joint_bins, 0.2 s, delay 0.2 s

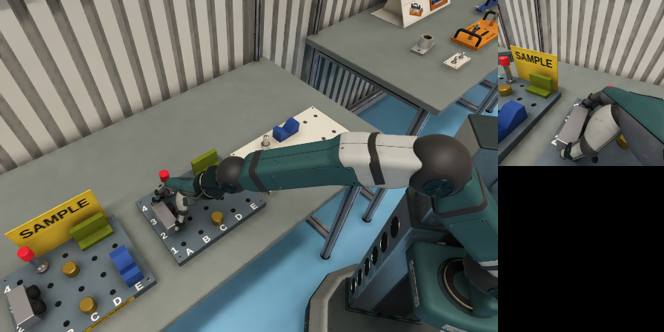R joints 94 35 82 15 47, 43 -724 54, 42 -34 -84, -64 -77 0, 74, tips 15 4 125, 23 93 126, 6 93 125. Torso joints 474. Base. Camera 419 -456 733, -64 -11 -76, -18 98 1

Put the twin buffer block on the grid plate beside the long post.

128 128 127 129 128 255 128 119 127 128 132 128 128 135 128 128 128 128 128
